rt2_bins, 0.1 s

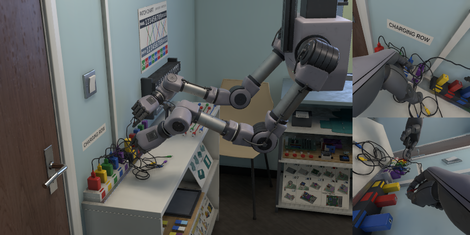R 718 -72 141, 69 17 -70, 9 94 32, 0, tips 19 54 120, 22 67 126, 5 35 76, -11 33 67, -26 33 61. L 656 138 138, 27 -70 -66, -90 -43 9, 44, tips 16 -9 125, 24 -91 128, 5 -44 74, -11 -39 67, -27 -37 59. Base. Camera 426 1647 785, 6 -94 -34, -100 -6 -3

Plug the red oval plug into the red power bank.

0 128 128 128 128 128 128 255 128 128 128 128 128 128 128 128 128 128 128 128 128 128 128 128 128 128 128 128 128 73 128 128 128 128 128 128 128 128 128 128 128 128 128 128 128 128 128 128
